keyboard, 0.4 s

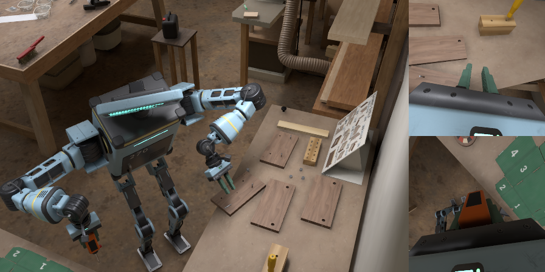R -499 1307 851, 0 100 -1, -82 0 -57, 42. L 40 1335 1107, 46 74 -49, -71 -2 -70, 24. Base. Camera 2312, -3 68 73, 100 5 0

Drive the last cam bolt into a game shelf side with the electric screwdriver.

R> x10 L> a1 f52 w16 i3 q30 j4
